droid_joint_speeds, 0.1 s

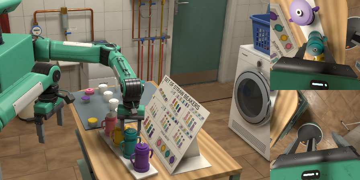R joints 99 68 -81 140 -74 99 -94, 362 -269 269, 0 0 -100, -21 -98 0, 110. L joints 85 14 -90 84 86 -88 163, 609 -18 129, 0 -1 -100, -100 -4 0, 56. Torso joints 648. Base. Camera 736 -1224 873, -8 91 -41, 99 10 2

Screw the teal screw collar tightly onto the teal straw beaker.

[0.00, 0.00, 0.00, -0.01, 0.00, 0.00, 0.00, 0.00, -0.05, 0.00, -0.02, -0.01, -0.04, 0.04, 0.00, 0.58, 0.000, 0.000, 0.000, 0.00]
